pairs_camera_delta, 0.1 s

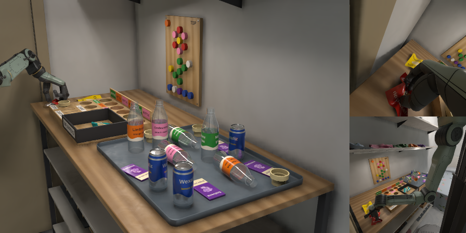R -586 -72 1872, 0 95 31, 87 -15 47, 25, tips 20 30 149, 31 75 150, 8 75 150, -13 48 80. Base. Camera 523, 0 -95 -31

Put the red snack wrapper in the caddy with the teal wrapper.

position x=+0 y=+4 z=+0 rotation rx=-0.1 ry=+0.1 rz=-0.1 grip=-12 thumb thumb_x=+0 thumb_y=+6 thumb_z=+0 index index_x=+0 index_y=-6 index_z=+0 middle middle_x=+0 middle_y=-6 middle_z=+0 ring ring_x=+0 ring_y=+0 ring_z=+0
